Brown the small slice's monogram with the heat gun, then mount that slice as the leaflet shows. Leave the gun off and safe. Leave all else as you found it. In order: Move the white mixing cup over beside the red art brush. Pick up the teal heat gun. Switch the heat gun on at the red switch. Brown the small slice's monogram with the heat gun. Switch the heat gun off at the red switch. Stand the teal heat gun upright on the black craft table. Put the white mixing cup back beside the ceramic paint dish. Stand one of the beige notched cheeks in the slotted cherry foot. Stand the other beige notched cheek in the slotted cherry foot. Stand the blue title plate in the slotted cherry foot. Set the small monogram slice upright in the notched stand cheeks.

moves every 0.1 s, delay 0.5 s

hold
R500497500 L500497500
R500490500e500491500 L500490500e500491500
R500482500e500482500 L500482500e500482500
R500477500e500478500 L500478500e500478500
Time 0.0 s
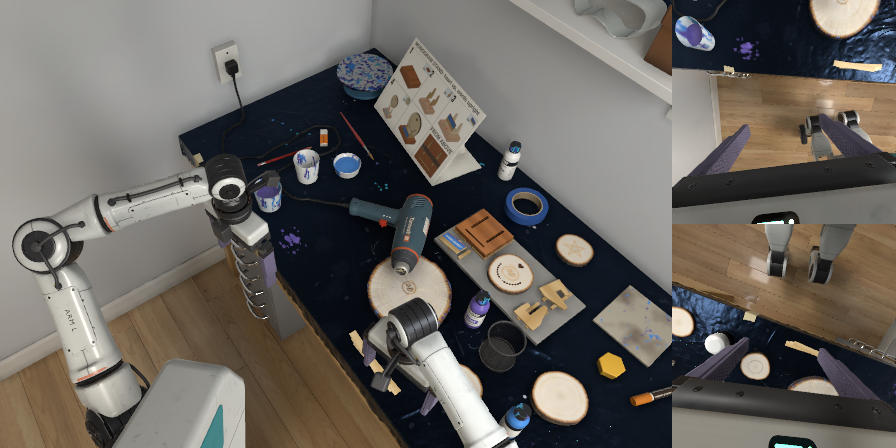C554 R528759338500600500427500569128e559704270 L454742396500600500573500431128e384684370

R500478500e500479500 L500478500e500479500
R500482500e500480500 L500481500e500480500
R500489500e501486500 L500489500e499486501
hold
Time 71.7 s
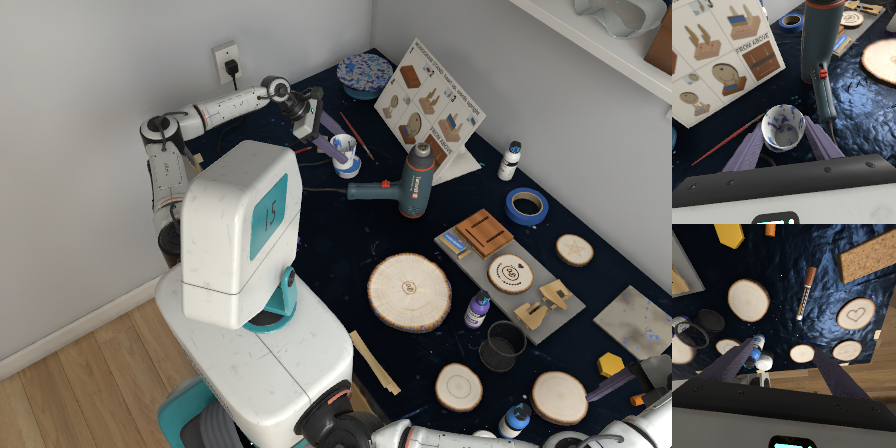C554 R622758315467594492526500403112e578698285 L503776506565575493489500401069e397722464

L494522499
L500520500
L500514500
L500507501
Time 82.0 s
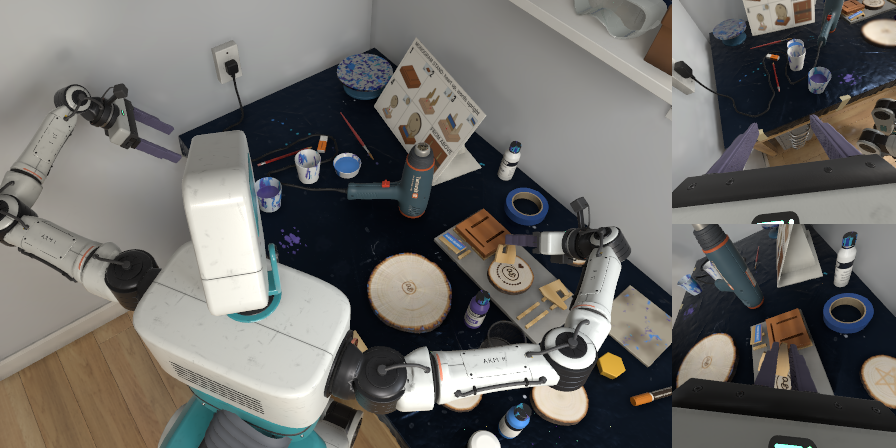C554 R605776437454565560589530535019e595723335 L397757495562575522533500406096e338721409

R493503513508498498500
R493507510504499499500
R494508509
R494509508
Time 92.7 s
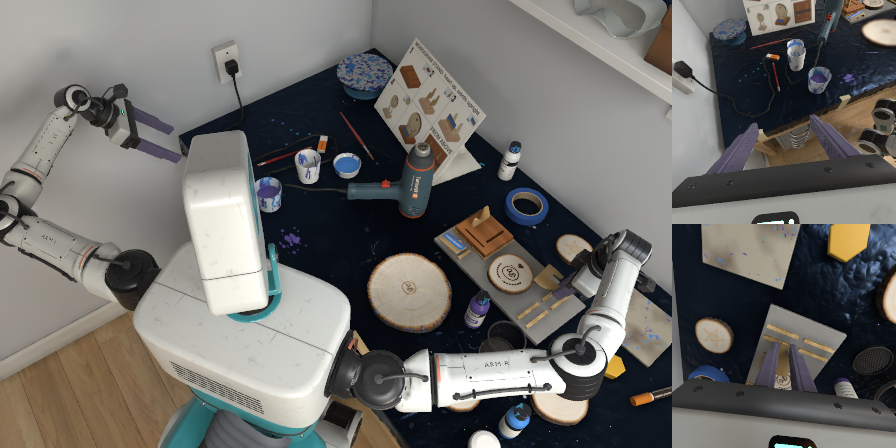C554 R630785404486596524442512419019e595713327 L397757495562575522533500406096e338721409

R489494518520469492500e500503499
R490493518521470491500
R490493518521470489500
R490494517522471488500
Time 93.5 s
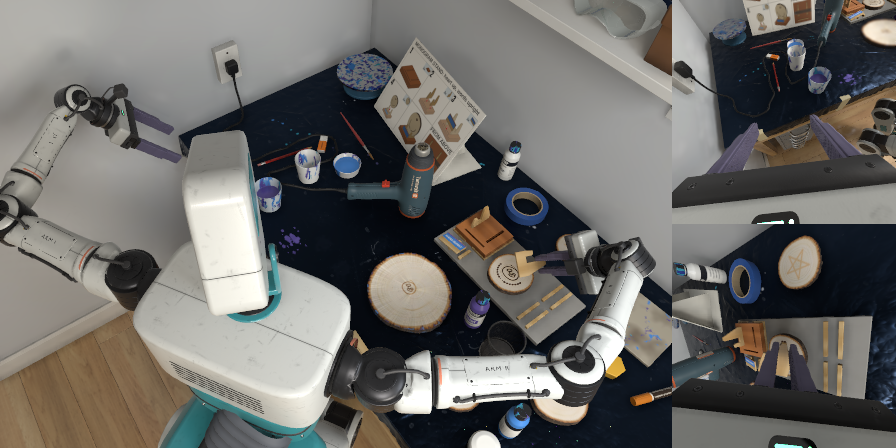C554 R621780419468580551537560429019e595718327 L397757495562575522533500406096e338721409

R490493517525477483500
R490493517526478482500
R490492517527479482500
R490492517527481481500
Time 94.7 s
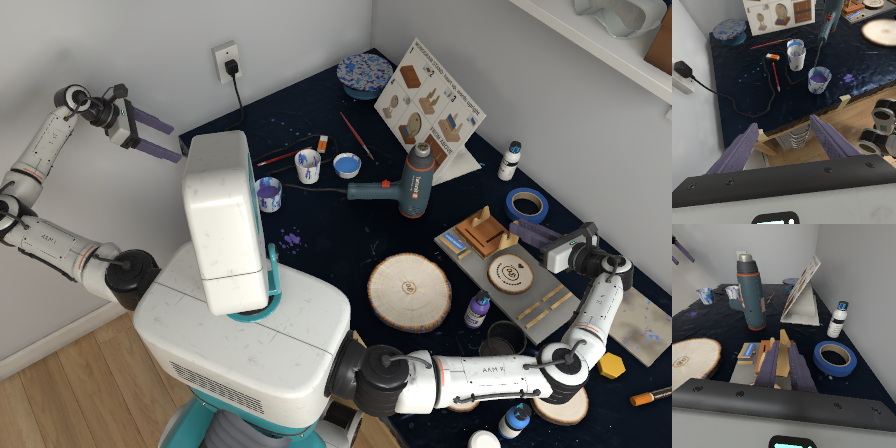C554 R608771441449538577584503554019e594732333 L397757495562575522533500406096e338721409

R495508508
R497505504
R500502501
hold
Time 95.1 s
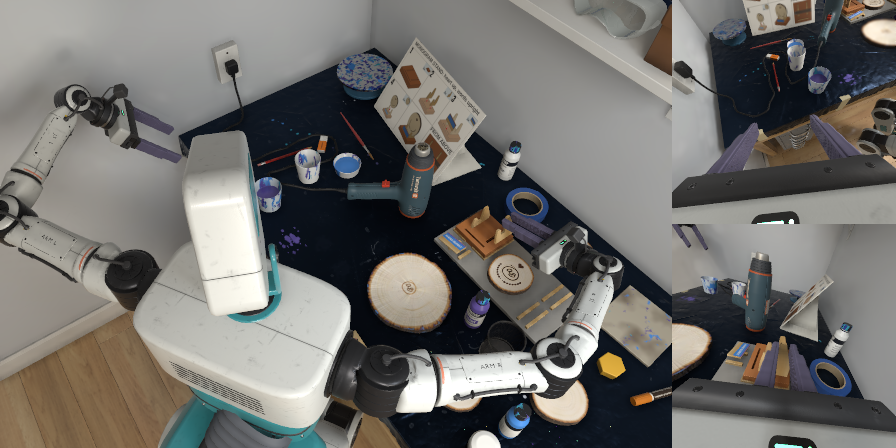C554 R605773446448534578581490558019e594735336 L397757495562575522533500406096e338721409

R500500500
hold
hold
hold
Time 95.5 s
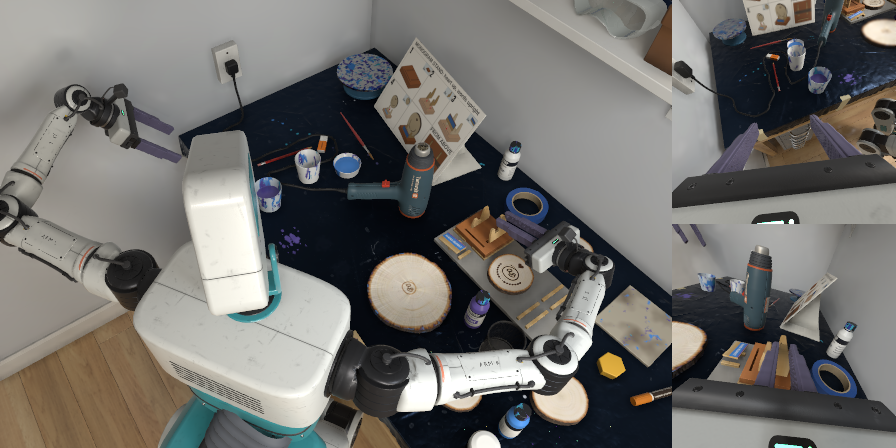C554 R604775448448534579581490558019e593736338 L397757495562575522533500406096e338721409

R498502502499499499500
R497503503
R497504504
R498504503
R498503502
R499502501
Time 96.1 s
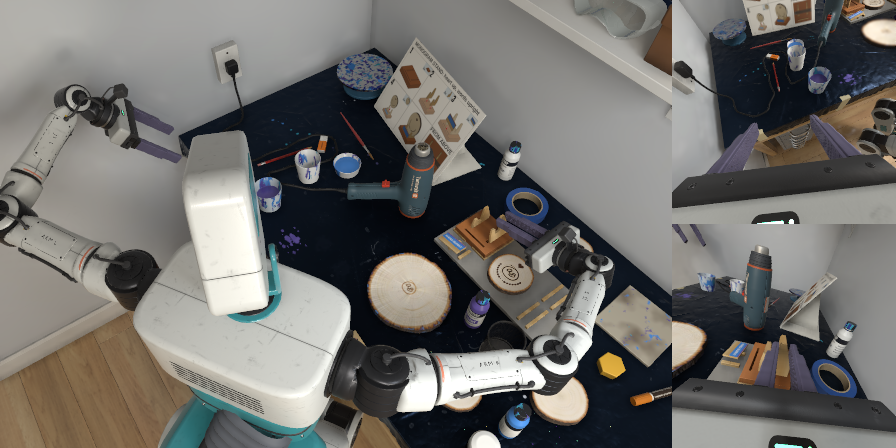C554 R603776448448534578581490558019e593736338 L397757495562575522533500406096e338721409

R501502499504500502500
R503502496508500505500
R504502494511500508500
R504501493512500509500
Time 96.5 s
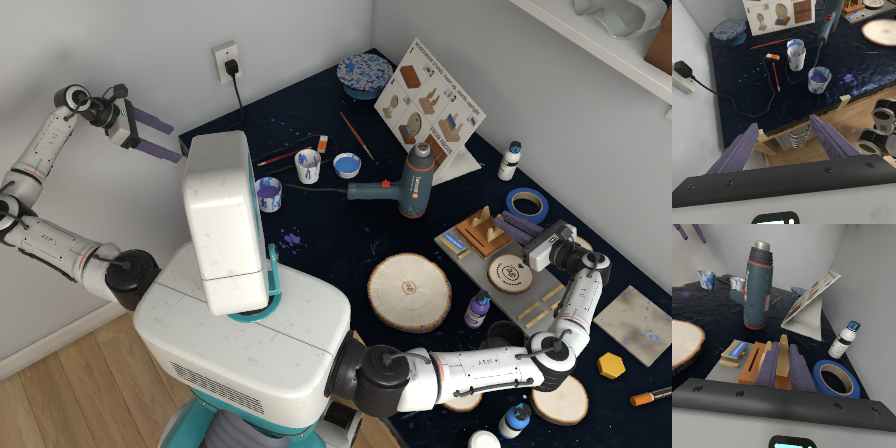C554 R602777450448535578580490559019e593736339 L397757495562575522533500406096e338721409

R503501496508500506500
hold
hold
hold
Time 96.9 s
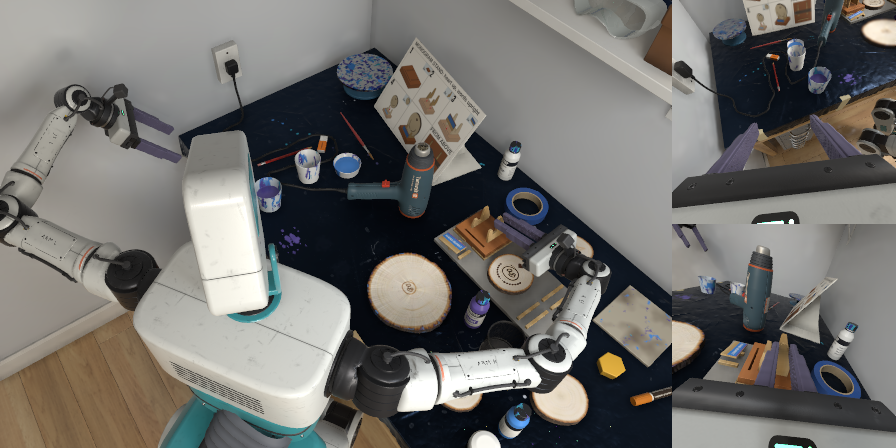C554 R603778448446523581581489557019e592741340 L397757495562575522533500406096e338721409

R500502500
R500504500
R500505500
R500504500
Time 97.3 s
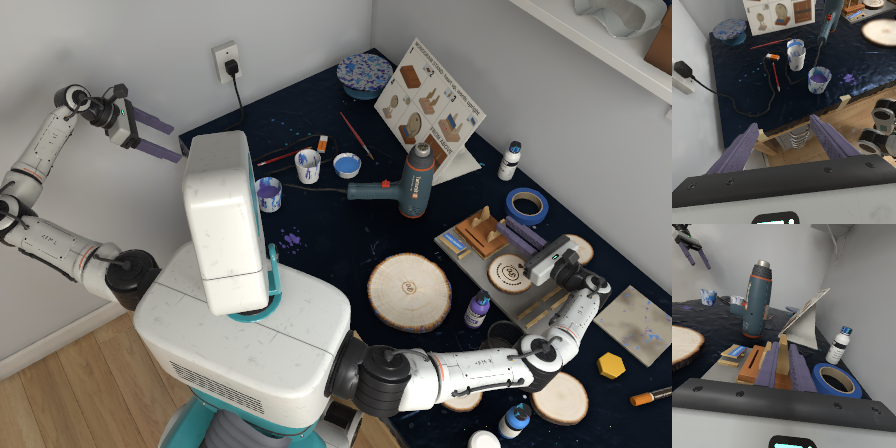C554 R604778447445514582582489557019e590745342 L397757495562575522533500406096e338721409

hold
hold
R500501500500500500515
hold
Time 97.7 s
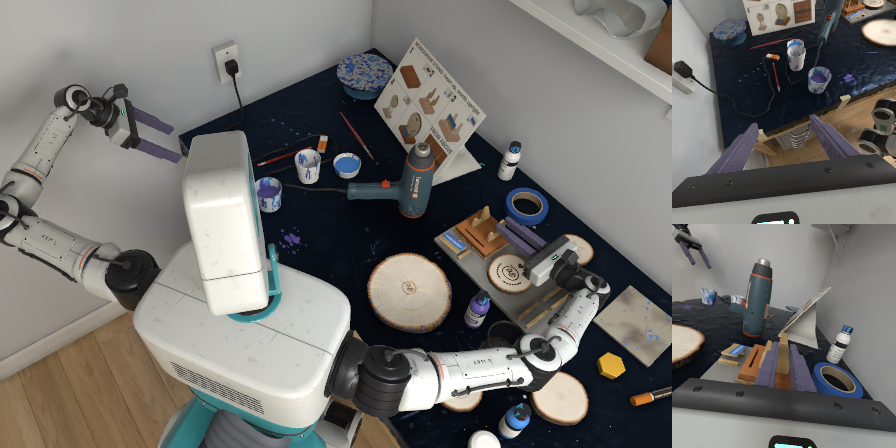C554 R604780447445515582582489557019e590745343 L397757495562575522533500406096e338721409

hold
hold
R503497496
R508491489
R510483485498501500500
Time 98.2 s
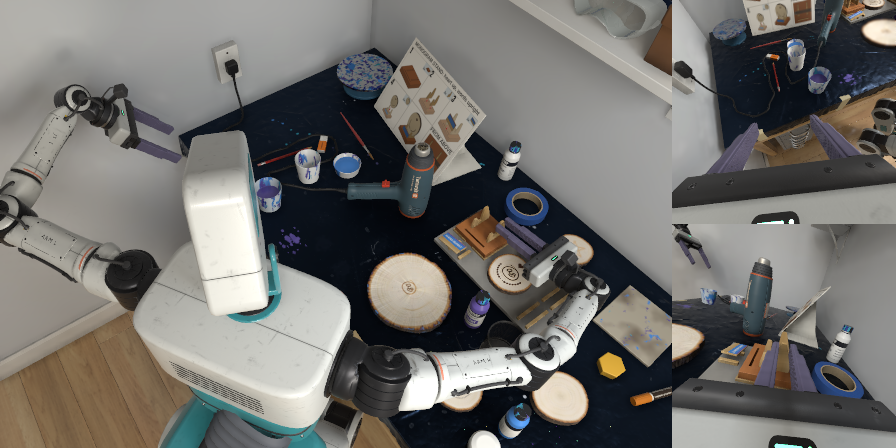C554 R604780447445514582582489557029e590746343 L397757495562575522533500406096e338721409

R506477486494501502500
R501482488486502505500
R495496490475504508500
R491505490469507510500
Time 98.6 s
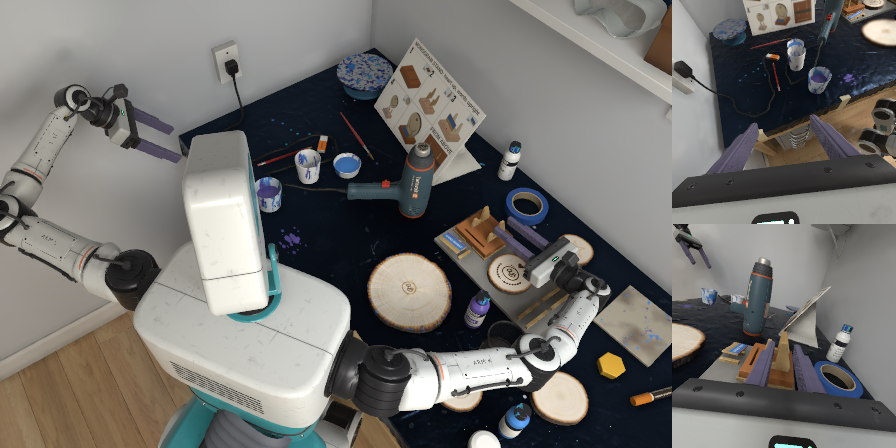C554 R606779445445514582582489557034e590745341 L397757495562575522533500406096e338721409

R490508490466510511500
R490509490466512510500e503475492
R490509490466514509500
R491509489467517508500
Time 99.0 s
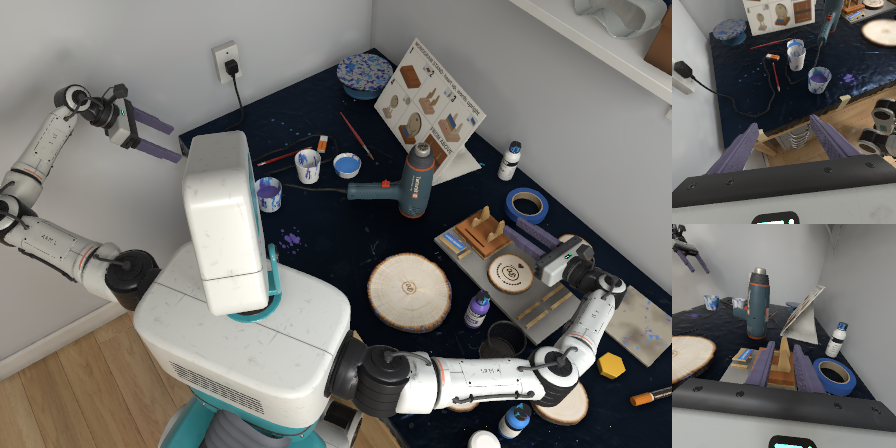C554 R606772440447528580584507554034e594736331 L397757495562575522533500406096e338721409

R491509488468519507500
R491508488468520505500
R491507489469522503500
R491507489470524501500
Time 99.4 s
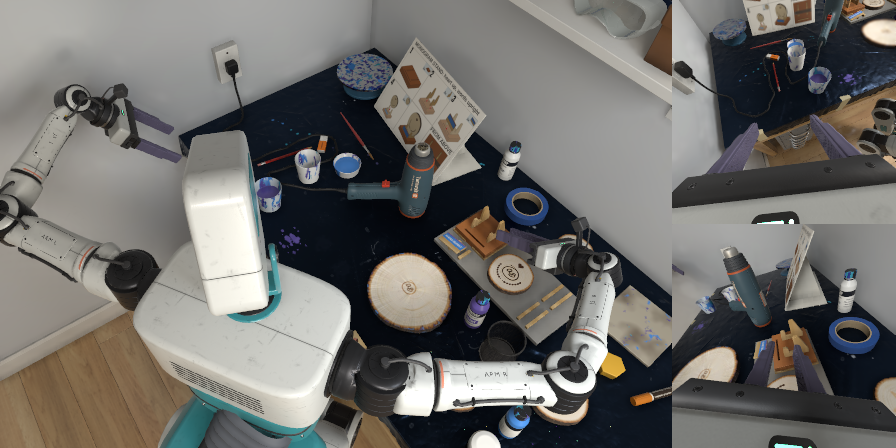C554 R602776435453558566587542525034e595725327 L397757495562575522533500406096e338721409

R491507488471525500500
R491506487473526498500
R492506487474527495500e494480523
R492505488477527493500e493480526
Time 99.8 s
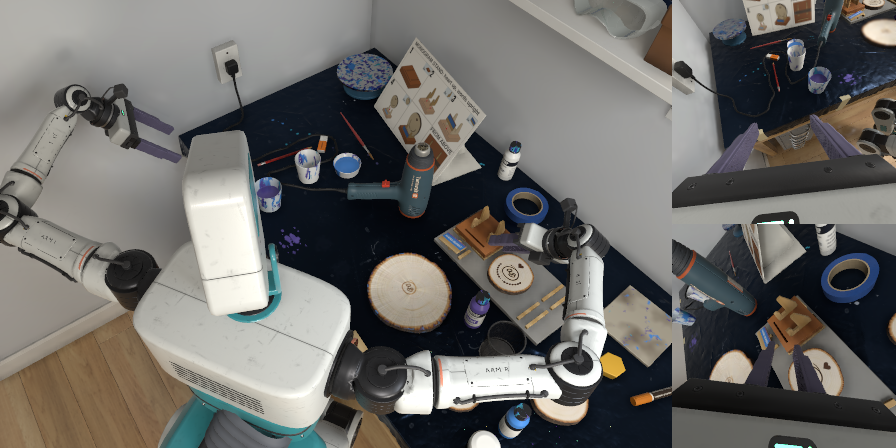C554 R598780430465582546584549476034e595719329 L397757495562575522533500406096e338721409

R493503490480525492500e493487525
R494503491484520494500e493491522
R496502494489514496500
R498501496494508497500
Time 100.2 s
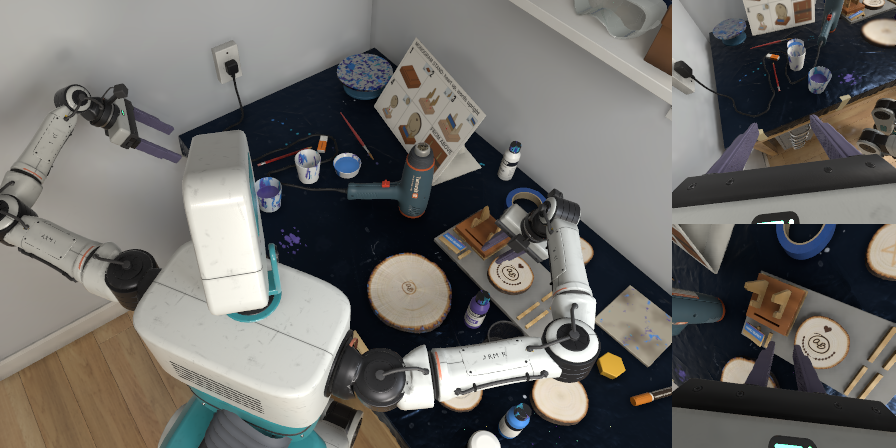C554 R594783425480596519566527430034e594712338 L397757495562576522533500406096e338721409

hold
hold
hold
B500500501
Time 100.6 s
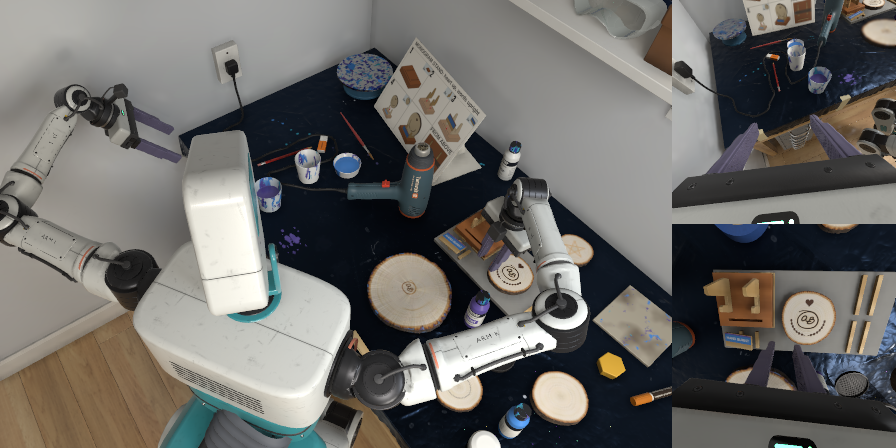C554 R591784421492600499542502409034e591707347 L397757495562576522533500406096e338721409

B500500511
B500500528
R498499501 L498500500 B500500543
R498499502 B500500548
B500500541
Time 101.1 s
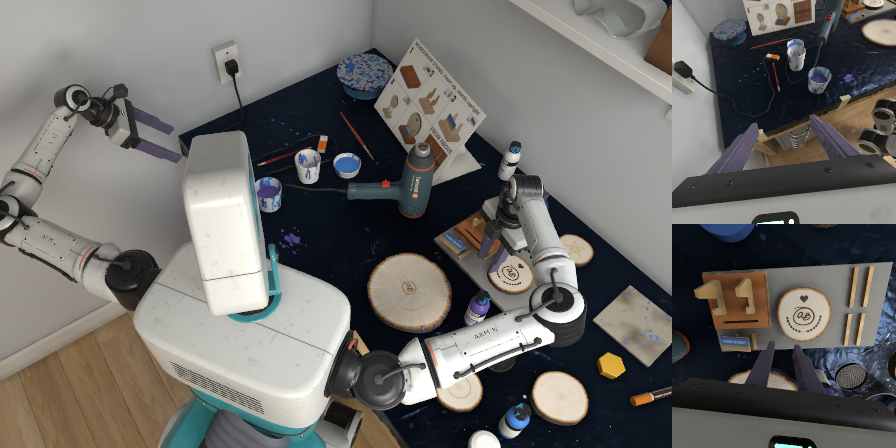C554 R591784421494600498540500408034e591706348 L397757495562575522533500406096e338721409

B500500525
R501501499
R502501499 L502500500
hold
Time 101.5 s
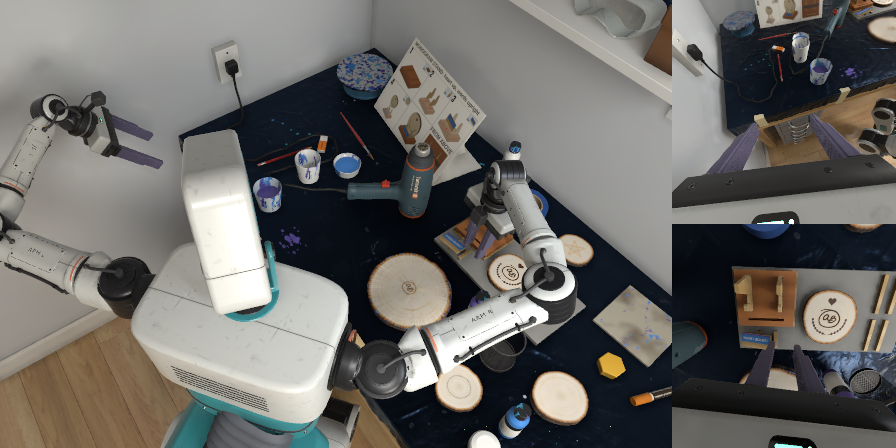C554 R581784436494600497550500413034e589706363 L380757487559575529544500410096e330721395

hold
hold
R500500500500500500540
R500500500500500500540
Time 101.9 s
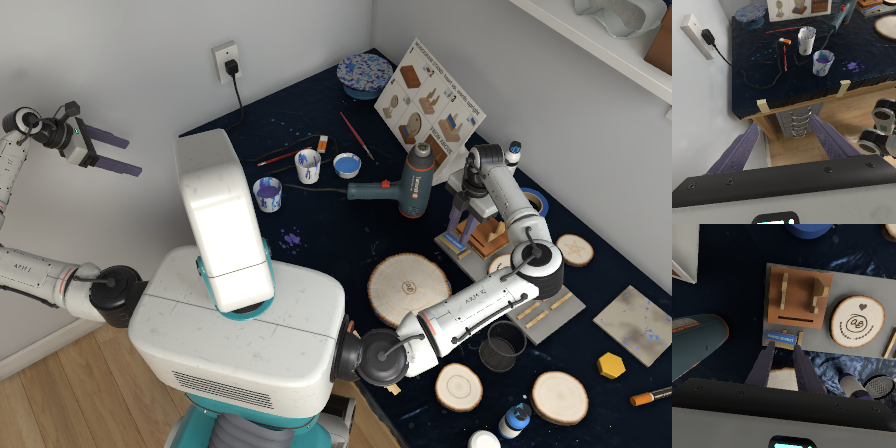C554 R577784441494600496554500416034e588707369 L373757484558575531548500412096e328721389

R500500500500500500540
R500500500500500500540
R500500500500500500540
R500500500500500500537
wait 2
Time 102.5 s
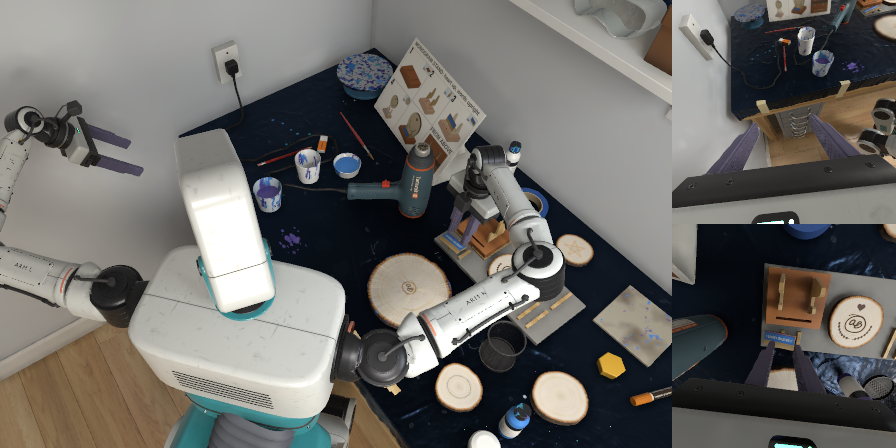C554 R577784441494600497554500416038e588707369 L374757484558575531547500412096e328721389

R500501500
R500508500
R500515500
R501518500
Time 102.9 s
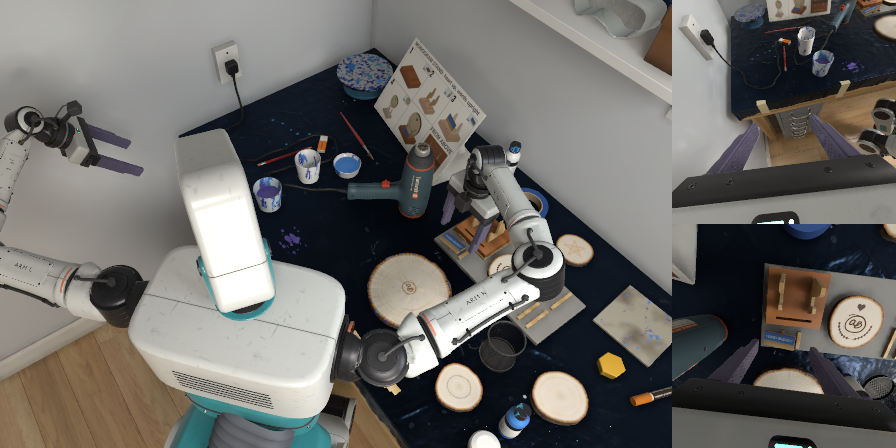C554 R577784441494600497554500416096e588707369 L374757484558575531547500412096e328721389

R500517501
R500515500
R500513500
R500511500
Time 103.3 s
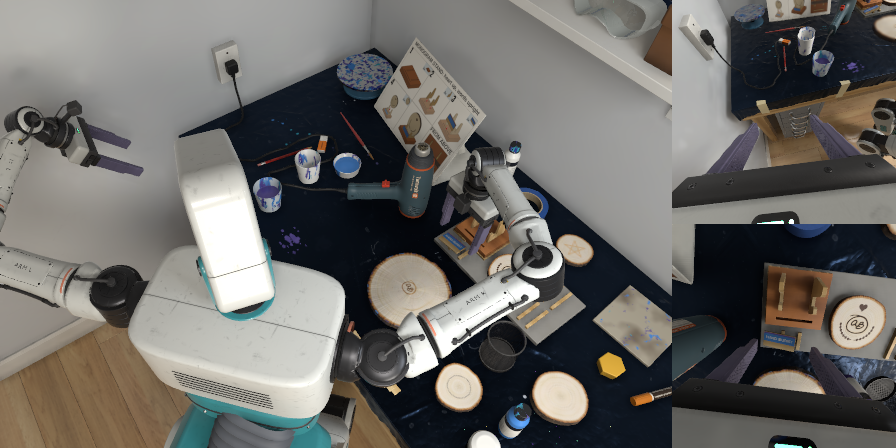C554 R577786441494600497554500416096e588707369 L374757484558575531547500412096e328721389

R500509500
R500505500
hold
R500500500
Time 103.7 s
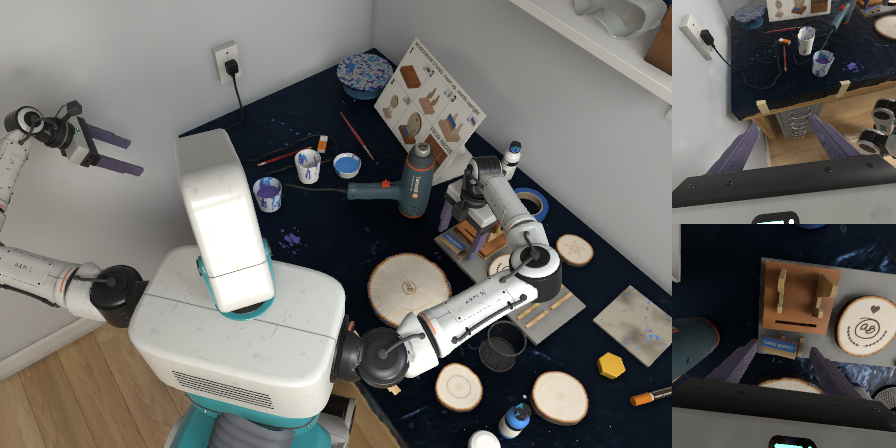C554 R577794441494600496554500416096e588711370 L374757484558575531547500412096e328721389

hold
R501500500
R502500497
R504500494
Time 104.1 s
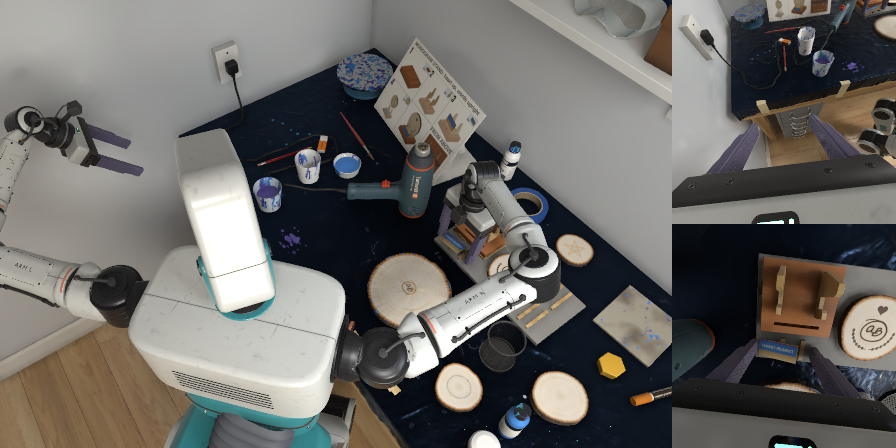C554 R577796441494600497554500416096e588711370 L374757484558575531547500412096e328721389

R504499493
R504497494
R505496494
R504497493
R503497495
R503498497
